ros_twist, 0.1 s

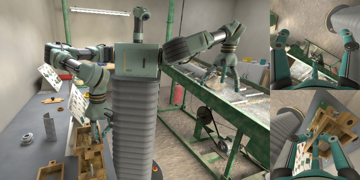R 542 -90 209, 0 -1 -100, 42 -91 1, 3, tips 0 -13 146, 5 5 145, -5 6 144. L 292 432 381, 0 0 -100, 0 -100 0, 142, tips 0 82 147, 71 -41 147, -71 -41 147. Base. Camera 1009 94 572, -94 -10 -33, -11 99 3

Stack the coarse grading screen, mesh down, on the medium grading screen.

right_twist: {linear: {x: 0.009, y: 0.003, z: -0.075}, angular: {x: -0.03, y: -0.05, z: 0.07}}
right_gripper: {position: 0.022}
right_thumb: {thumb_x: 0.000, thumb_y: 0.000, thumb_z: 0.000}
right_index: {index_x: 0.000, index_y: 0.000, index_z: 0.000}
right_middle: {middle_x: 0.000, middle_y: 0.000, middle_z: 0.000}
left_twist: {linear: {x: 0.003, y: 0.004, z: -0.002}, angular: {x: 0.00, y: 0.00, z: 0.00}}
left_gripper: {position: 0.142}
left_thumb: {thumb_x: 0.000, thumb_y: 0.000, thumb_z: 0.000}
left_index: {index_x: 0.000, index_y: 0.000, index_z: 0.000}
left_middle: {middle_x: 0.000, middle_y: 0.000, middle_z: 0.000}
cmd_vel: {linear: {x: 0.000, y: 0.000}, angular: {z: 0.00}}
